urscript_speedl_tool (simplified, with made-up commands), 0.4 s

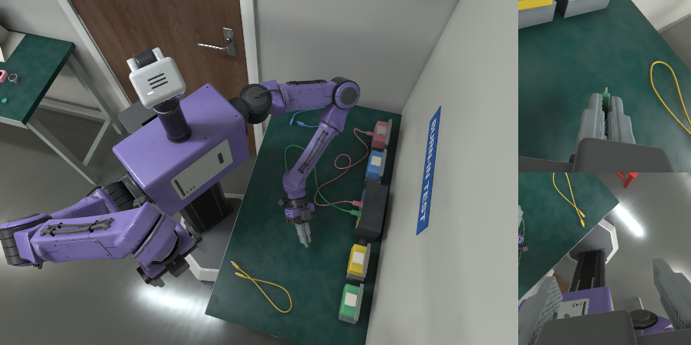R -195 752 161, 0 100 0, -76 0 -65, 94. L 102 1300 355, 18 54 -83, -87 -30 -38, 7. Base. Camera 1381, -4 90 43, 100 5 0

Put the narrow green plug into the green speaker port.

right: speedl(in_tool([0.000, 0.000, 0.000, 0.00, 0.00, 0.00]), a=5)
right: rq_move(0)
left: speedl(in_tool([0.143, 0.043, 0.164, -0.36, 0.74, -1.49]), a=5)
left: rq_move(255)
set_base([0.000, 0.000, 0.000])
